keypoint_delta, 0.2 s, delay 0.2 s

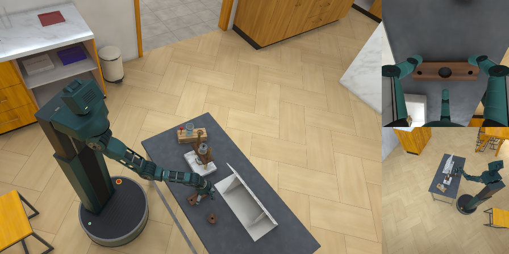R 206 1603 689, 0 100 0, -99 -1 -12, 105, tips 0 -61 153, 52 30 152, -52 30 152. Base. Camera 1640, 7 79 61, 100 -9 0

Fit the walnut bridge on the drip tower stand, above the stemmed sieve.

R500522500489499499513500502t500506500i495496500m506496500 B500500500
